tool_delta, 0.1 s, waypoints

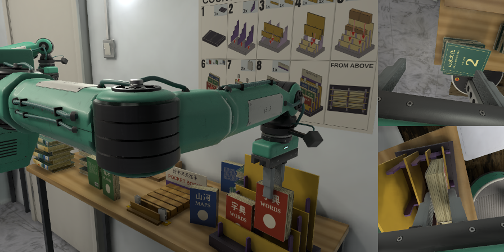R 186 305 639, 0 100 1, -74 0 -67, 24. L -637 186 1415, 1 100 1, 73 0 -69, 110. Base. Camera 1283, 0 24 97, 100 1 0

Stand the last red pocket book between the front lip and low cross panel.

R501498508500499499494 L500500500500499500500 B500500500
